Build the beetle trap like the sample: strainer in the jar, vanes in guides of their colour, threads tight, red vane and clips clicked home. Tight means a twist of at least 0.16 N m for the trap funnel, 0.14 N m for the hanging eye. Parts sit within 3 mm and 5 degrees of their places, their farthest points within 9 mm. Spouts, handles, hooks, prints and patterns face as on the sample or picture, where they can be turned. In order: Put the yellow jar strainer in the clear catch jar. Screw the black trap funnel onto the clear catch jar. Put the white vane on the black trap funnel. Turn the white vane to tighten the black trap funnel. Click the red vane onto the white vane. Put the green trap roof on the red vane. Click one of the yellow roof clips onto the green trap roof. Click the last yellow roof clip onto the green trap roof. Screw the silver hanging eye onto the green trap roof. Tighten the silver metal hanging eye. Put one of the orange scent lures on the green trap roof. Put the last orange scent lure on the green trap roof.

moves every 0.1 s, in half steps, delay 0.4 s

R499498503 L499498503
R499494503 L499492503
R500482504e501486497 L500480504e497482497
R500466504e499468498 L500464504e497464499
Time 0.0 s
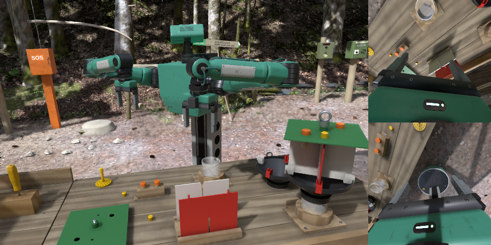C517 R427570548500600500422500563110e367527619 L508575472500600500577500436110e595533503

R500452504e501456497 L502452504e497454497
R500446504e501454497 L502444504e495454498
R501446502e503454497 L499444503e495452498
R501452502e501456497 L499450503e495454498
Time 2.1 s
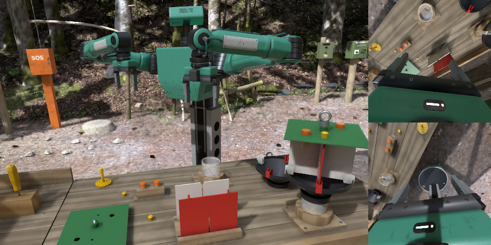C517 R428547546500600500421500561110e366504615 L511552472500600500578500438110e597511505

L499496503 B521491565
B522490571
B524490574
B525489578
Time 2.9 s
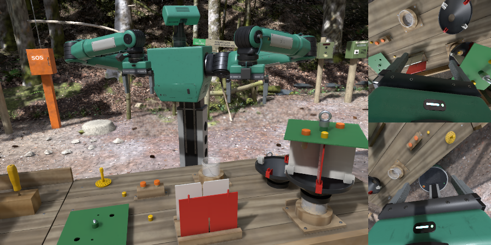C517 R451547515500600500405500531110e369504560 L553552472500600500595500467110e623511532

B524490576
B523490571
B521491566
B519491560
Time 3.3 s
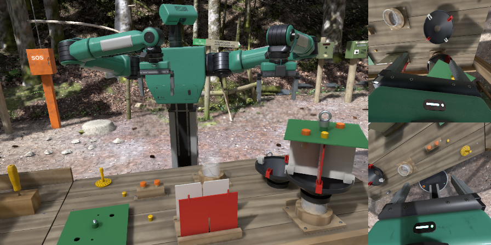C517 R472547499500600500400500508110e382504522 L582552482500600500600500491110e636511557

B517492553
B514493545
B511495537
B509496527
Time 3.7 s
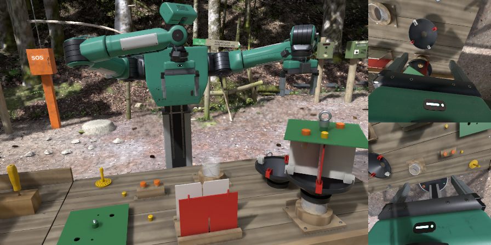C517 R495547488500600500401500486110e402504492 L606552495500600500599500513110e642511581

B506497517
B503499508
hold
hold
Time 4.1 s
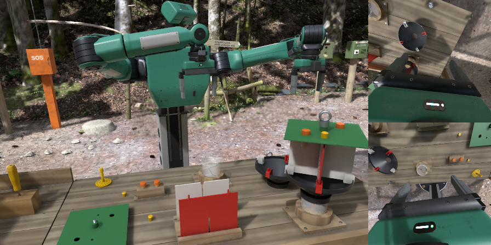C517 R511547485500600500404500472110e418504475 L619552508499600500596500527110e643511597

hold
hold
hold
R486506504
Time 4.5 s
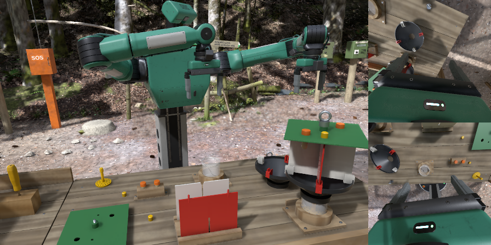C517 R514547484500600500405500469110e422504471 L622552510500600500595500530110e643511601

R473514508500502500500
R450528511500504500500
R430540516500504500500
R416548518500504500500
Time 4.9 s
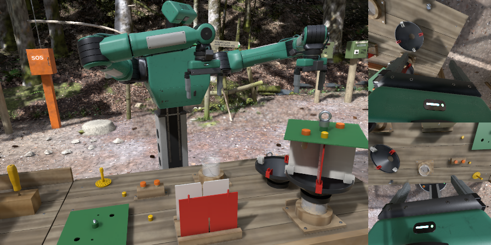C517 R514547484500600500405500469110e422504471 L622552510500600500595500530110e643511601

R409554517500506500500
R410556514500506500500
R411556512500506500500e409532521
R409556508500506500500e408532529
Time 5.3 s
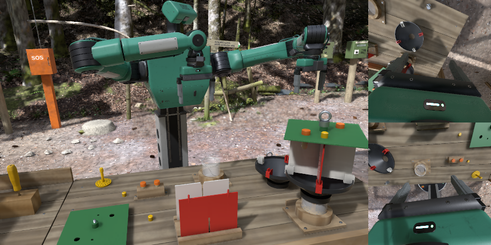C517 R505553486500600500404500471110e413508471 L622552510499600500595500530110e643511601

R408558506500506500488e408534535
R409558502500506500500
R408558500500506500486
R408556500501506502500
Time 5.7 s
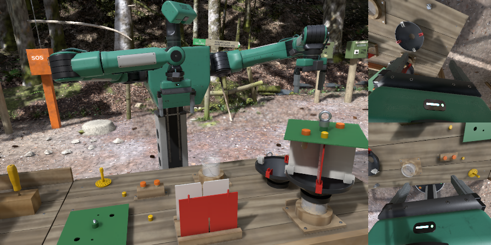C517 R486566489500600499403500475110e393515475 L622552510500600500595500530110e643511601

R410556501501506502488
R412556505500506500500
R409556508500506500487
R409554513500508500500
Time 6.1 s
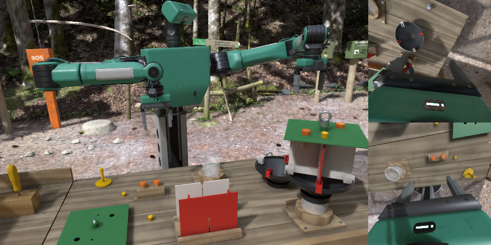C517 R466579489501600499402501480086e372523484 L622552510500600500595500530110e643511601

R410552519500508500487
R410554525500506500500
R412552529500506500492
R414552532500508500500
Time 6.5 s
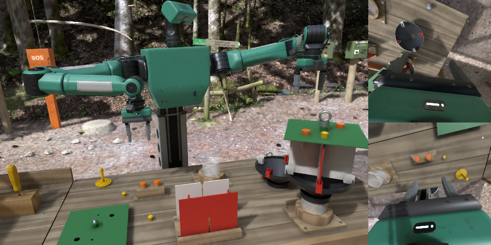C517 R446592489500600500401500484061e353530499 L622552510500600500595500530110e643511601

R418550537498508501500
R417552540498506501500
R418552542500506500500
R425550543500508500500
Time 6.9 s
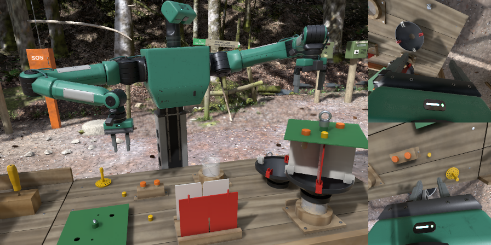C517 R427604493501600500401501490040e338532520 L622552510500600500595500530110e643511600

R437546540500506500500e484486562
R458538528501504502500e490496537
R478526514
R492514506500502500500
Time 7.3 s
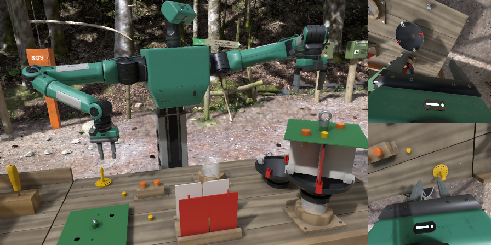C517 R408616501501600500400501495040e329529541 L622552510500600500595500530110e643511600

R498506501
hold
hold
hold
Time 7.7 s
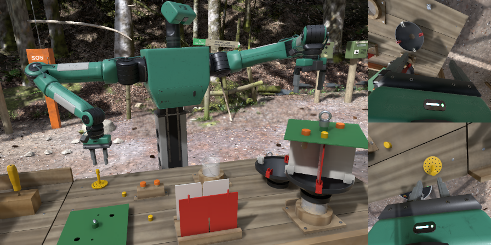C517 R399624507500600500400500498040e327527550 L622552510500600500595500530110e643511600

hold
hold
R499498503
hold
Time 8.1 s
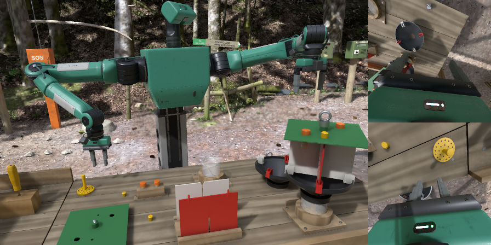C517 R398625507500600500400500499040e327527550 L622552510500600500595500530110e643511600

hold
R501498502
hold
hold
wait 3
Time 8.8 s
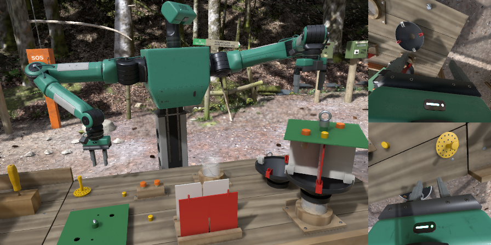C517 R398625507500600500400500499040e327527550 L622552510500600500595500530110e643511600

hold
R493496494
R483490488
R471482474
R459478462
R448478449
R443484442
R450504448
